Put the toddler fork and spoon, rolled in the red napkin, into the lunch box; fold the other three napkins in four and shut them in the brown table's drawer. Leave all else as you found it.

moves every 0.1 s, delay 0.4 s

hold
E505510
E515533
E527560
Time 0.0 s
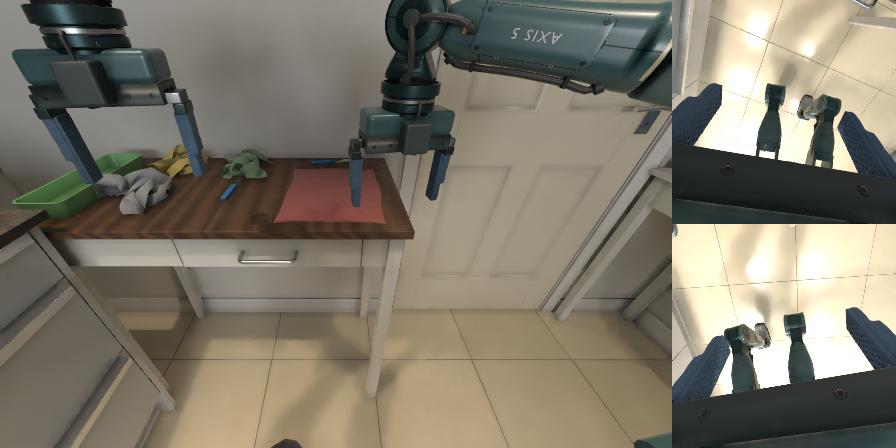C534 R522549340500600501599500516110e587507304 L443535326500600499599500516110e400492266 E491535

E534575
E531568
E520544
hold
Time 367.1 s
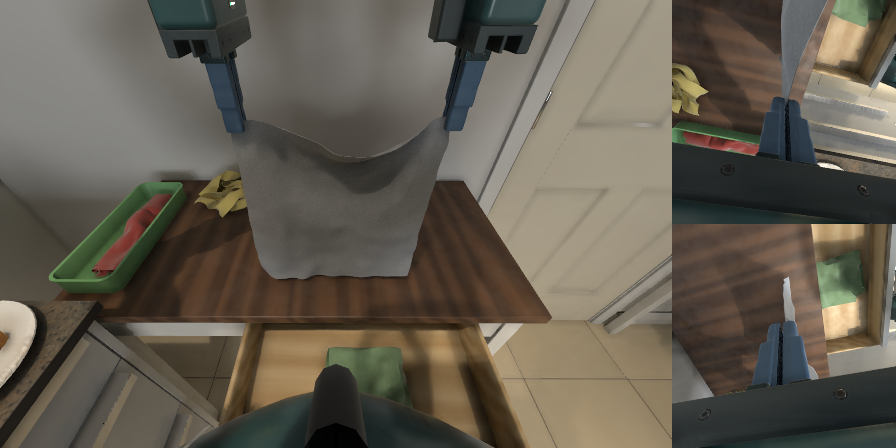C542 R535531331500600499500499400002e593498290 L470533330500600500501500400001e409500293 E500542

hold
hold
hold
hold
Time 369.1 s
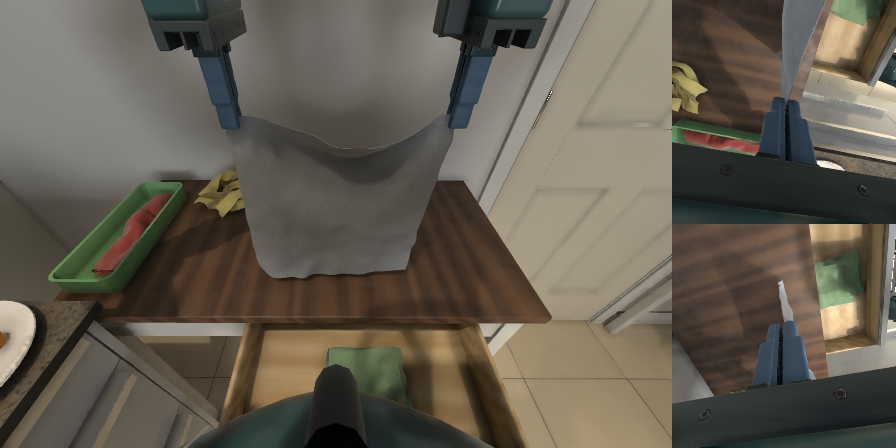C542 R536529329500600499500499400002e594497289 L469531329500600500500500400001e408498291 E500542

hold
hold
hold
hold
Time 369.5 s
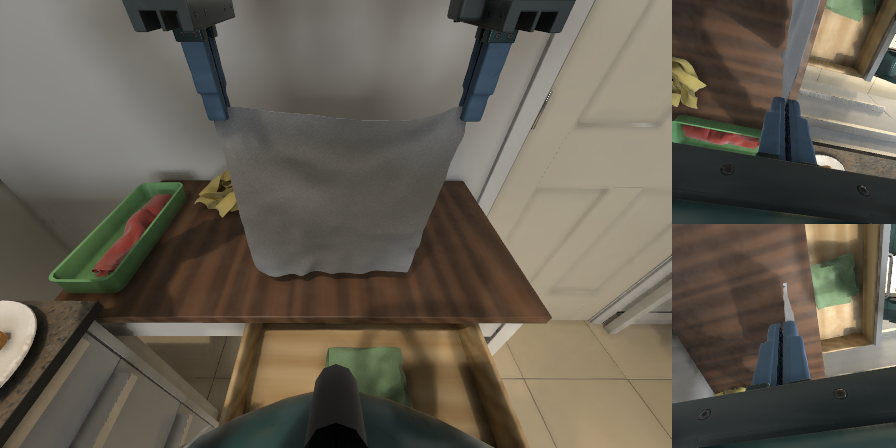C542 R537527327500600500500500400002e596497287 L468528327500600500500500400001e407496289 E500542

hold
hold
hold
hold
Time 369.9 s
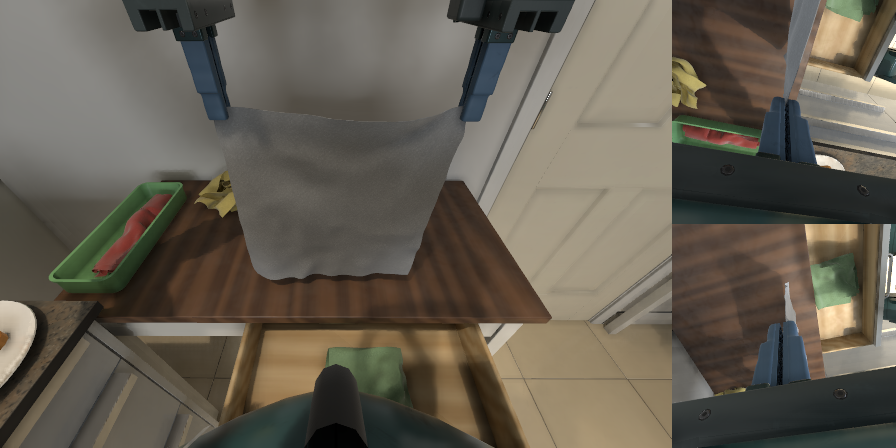C542 R537527327500600500500500400002e596497287 L468528327500600500500500400001e407496289 E500542

hold
hold
hold
hold
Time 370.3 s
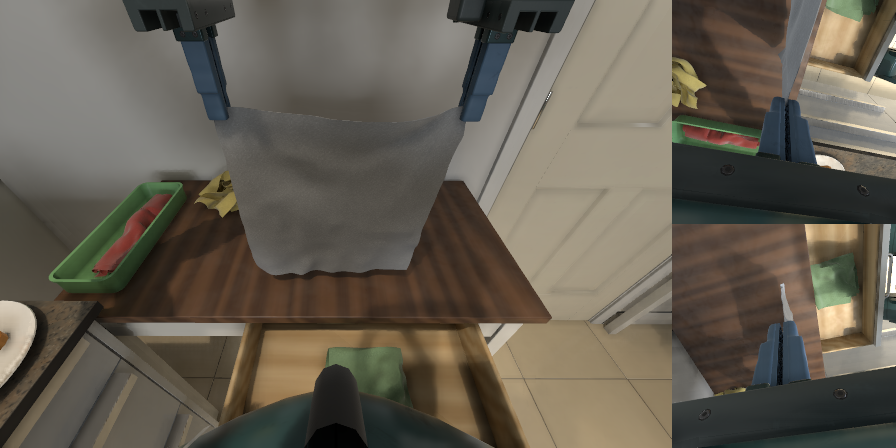C542 R537527327500600500500500400002e596497287 L468528327500600500500500400001e407496289 E500542

hold
hold
hold
hold
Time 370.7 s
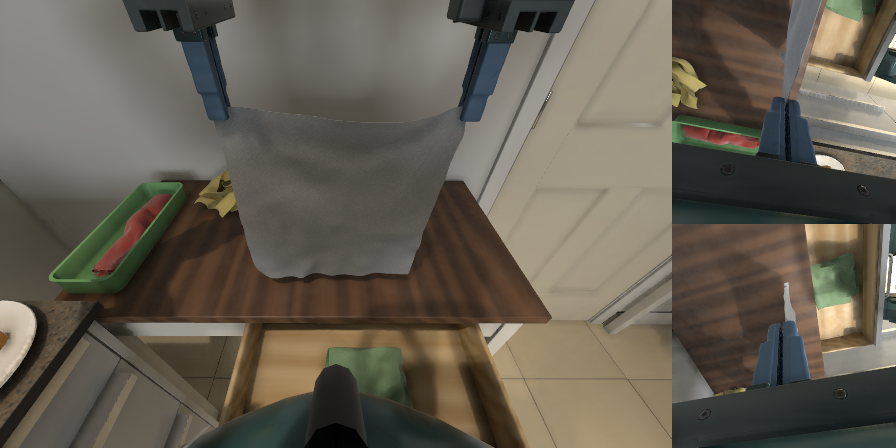C542 R537527327500600500500500400002e596497287 L468528327500600500500500400001e407496289 E500542

hold
hold
hold
R501504499 L500505499
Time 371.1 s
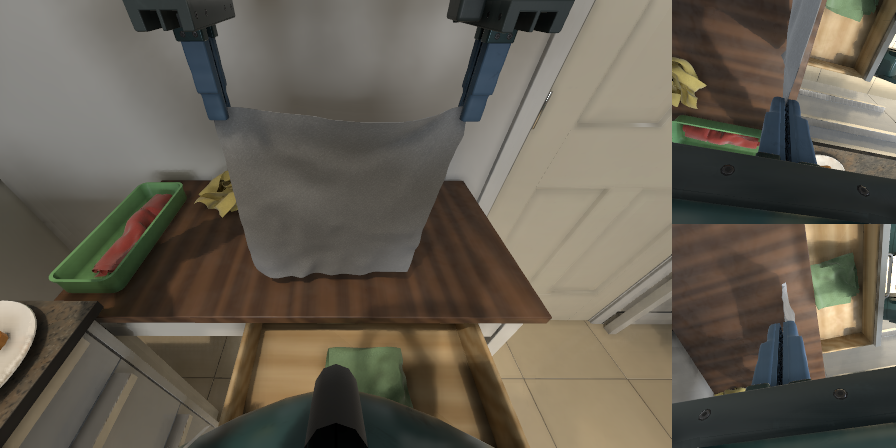C542 R537527327500600500500500400002e596497287 L468528327500600500500500400001e407496289 E500542

R501509497 L500510497
R501512496 L499513497
R501512498 L499513498
R501511504 L500512503
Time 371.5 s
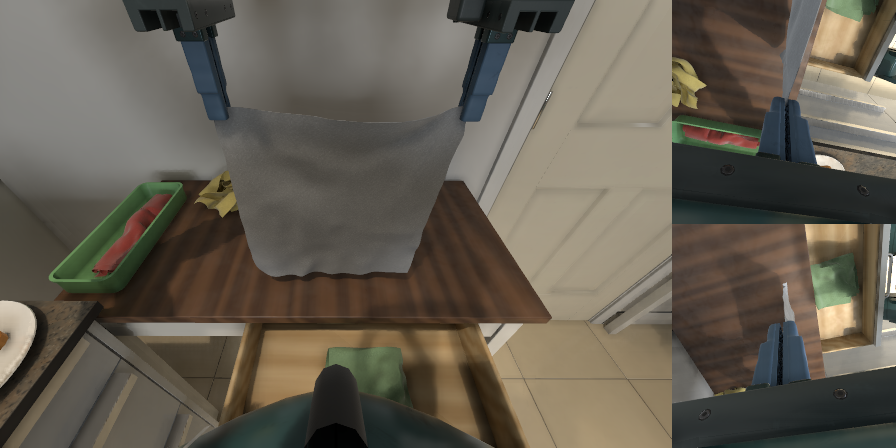C542 R537527327500600500500500400002e596497287 L468528327500600500500500400001e407496289 E500542

R500510510 L500510510
R500509515 L500509516
R500508518 L500509519
R500508519 L500509519e507502506
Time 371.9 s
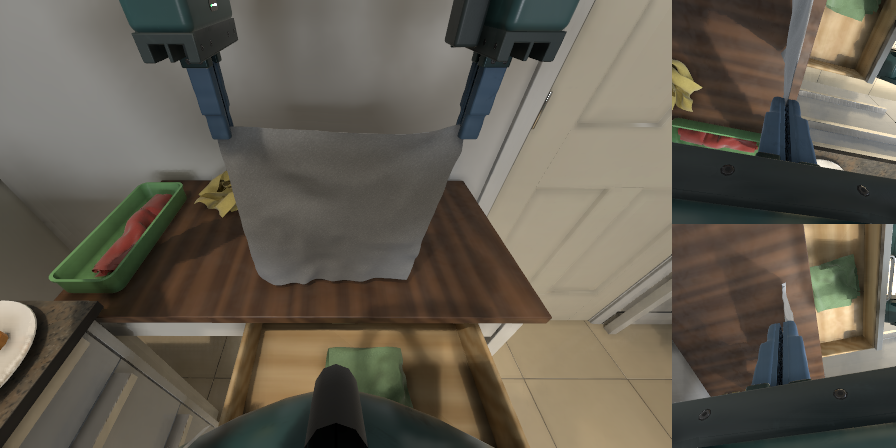C542 R538532326500600500500500400002e598499287 L467533326500600500500500400001e405498289 E500542

R500510519 L500508519
R500511518 L500509518
R500512518 L500512518
R500513517 L499513518
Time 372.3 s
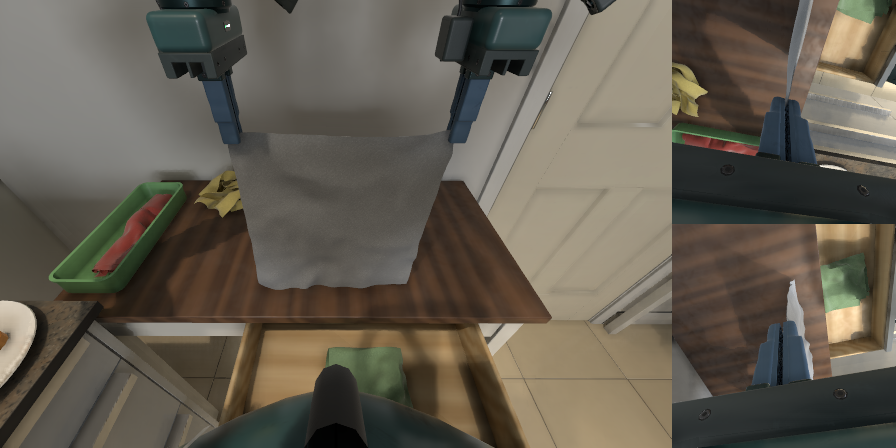C542 R538536333500600500500500400002e597501290 L468538333500600500500500400001e406500292 E500542

R500514517e493503506 L500513517
R500513516 L500513516
R500511514 L500512514
R500510512 L500509512
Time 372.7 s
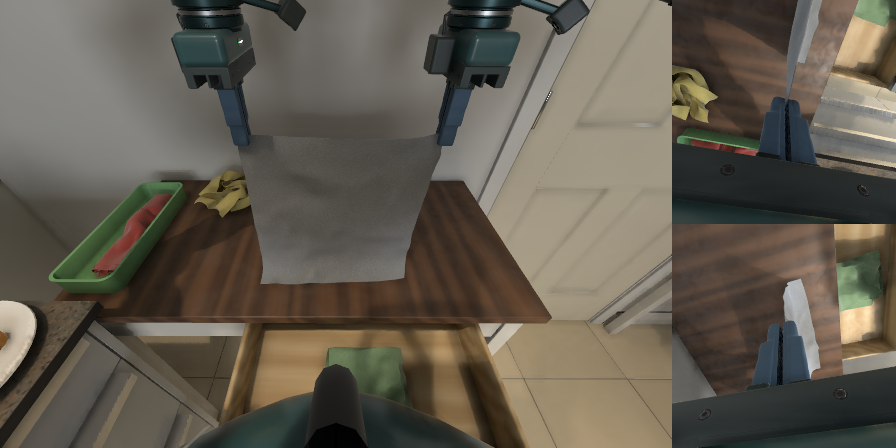C542 R538541341500600500500500400002e594503293 L467542341500600500500500400001e409502295 E500542

R500508509 L500507509
R500504504 L500504505
R500501501
hold
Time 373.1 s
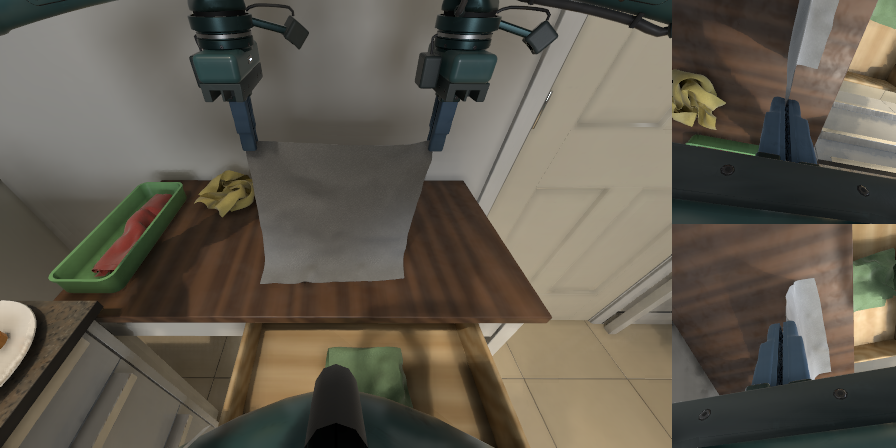C542 R538546348500600500500500400002e591505296 L468548347500600500500500400001e412505298 E500542

hold
hold
hold
hold
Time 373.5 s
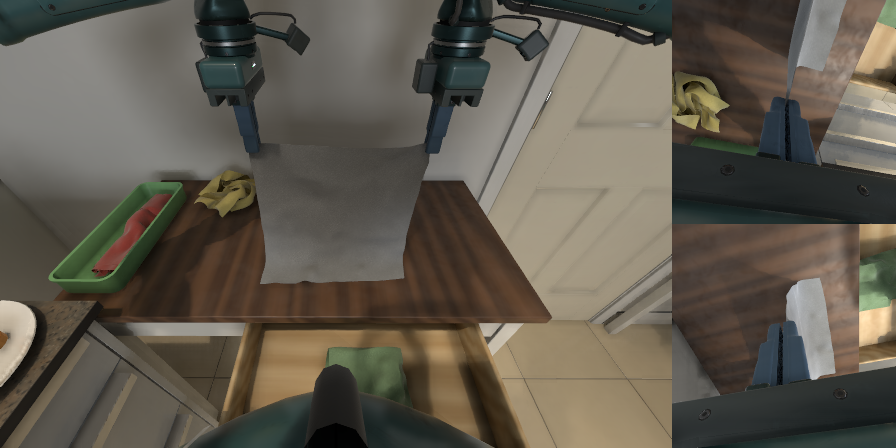C542 R538548349500600500500500400002e590506297 L468549349500600500500500400001e413507299 E500542

hold
R500504504501500499500 L500505504502500500500
R500509509502500499500 L500509509503500500500
R500514514503500500500 L499514514503500500500e503503503
R500517517503500500500 L500517517503500500500
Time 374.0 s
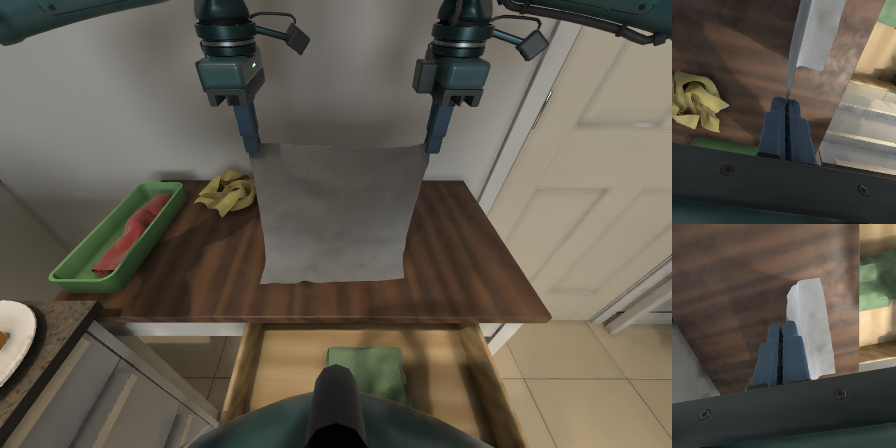C542 R538548349500600500500500400002e590506297 L468549349500600500500500400001e413507299 E500542

R500519519503500500500 L500518519503500500500
R500520520503500500500 L499520521503500500500
R500520520504500500500 L499520520503500500500
R500520520504500500500 L500519519504500501500
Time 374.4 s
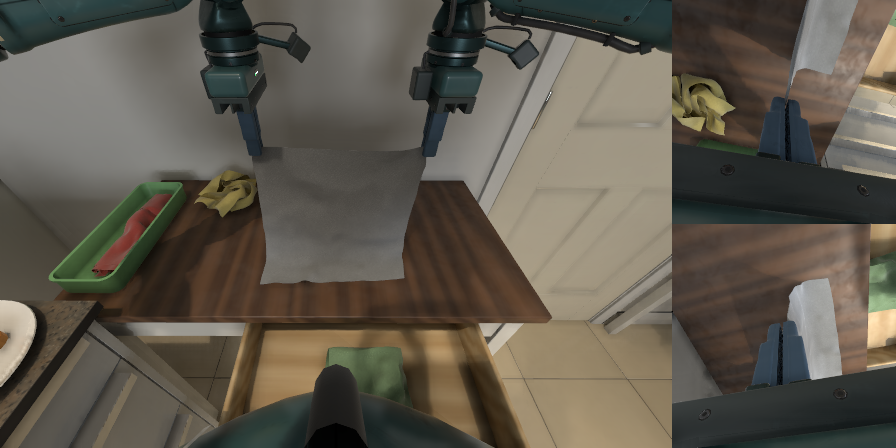C542 R538551353500600502500502400002e589508298 L467553353500600503500503400001e413508300 E500542

R500519519504500500500 L500519519504500501500
R500519519504500500500 L500520520504500500500
R500520519504500500500 L500520520504500500500
R501520520504500500500 L499520520504500500500e507508505
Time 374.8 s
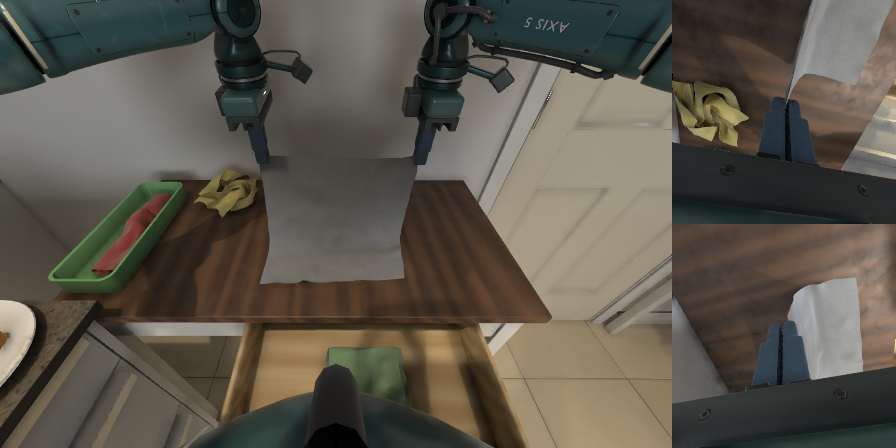C542 R537560361500600507500507400002e587512301 L467561361500600507500507400001e415512303 E500542

R501519519504500500500 L500518520505500500500
R500518518505500500500 L500517518505500500500
R500515515505500500500 L499514515504500500500
R500511511504500500500 L500511511504500500500
